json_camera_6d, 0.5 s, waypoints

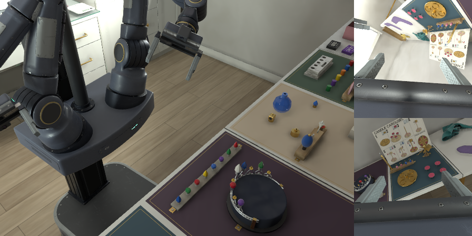R -384 65 706, 62 72 -30, -78 57 -25, 110. L -21 -142 839, -35 87 -35, 91 40 7, 110. Base. Camera 809, 0 -76 -65
{"right": {"position": [-0.384, 0.065, 0.706], "rotation": [0.013, -0.393, -0.919, -0.783, 0.568, -0.254], "gripper": 0.110}, "left": {"position": [-0.021, -0.142, 0.839], "rotation": [-0.204, 0.298, 0.933, 0.915, 0.398, 0.073], "gripper": 0.110}, "base": [0.000, 0.000, 0.000]}

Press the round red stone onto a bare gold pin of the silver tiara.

{"right": {"position": [-0.384, 0.065, 0.705], "rotation": [0.013, -0.393, -0.920, -0.783, 0.568, -0.254], "gripper": 0.110}, "left": {"position": [-0.007, -0.045, 0.866], "rotation": [0.314, 0.020, 0.949, 0.899, 0.315, -0.304], "gripper": 0.082}, "base": [0.000, 0.000, 0.000]}
